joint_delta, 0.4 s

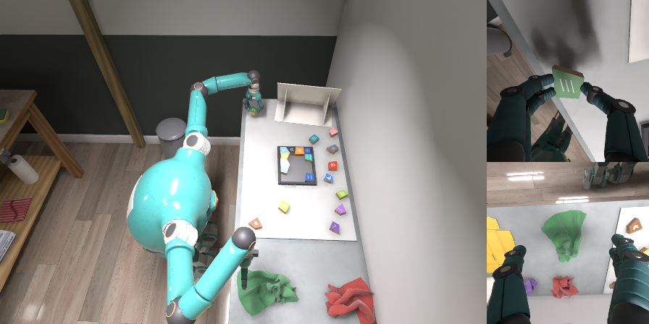R joints 155 106 -88 118 126 -115 -39, 333 -341 260, 0 0 -100, 0 100 0, 126, tips 0 -75 146, 12 74 147, -12 74 147. L joints 132 124 -109 84 -80 91 -41, 346 652 76, 0 0 -100, 90 -45 0, 36, tips 0 27 145, 12 -27 147, -12 -25 146. Torso joints 391. Base. Camera 368 -735 1412, -4 60 -80, 100 4 -2

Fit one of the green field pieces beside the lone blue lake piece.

R501500501499501499501500t500500500 L525492538651501532562485t500481494i500517496m500515496 B500500500
